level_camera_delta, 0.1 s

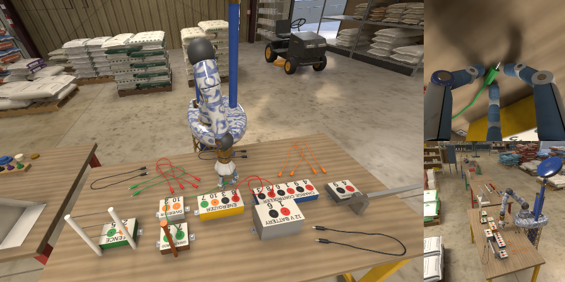R 23 699 605, 0 100 1, 53 0 -85, 33, tips 0 -25 146, 22 12 147, -21 11 146. Base. Camera 714, -3 60 80, 100 6 0

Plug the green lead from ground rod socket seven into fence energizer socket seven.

R499503501500500500501t500500500i500500500m499501501 B500500500
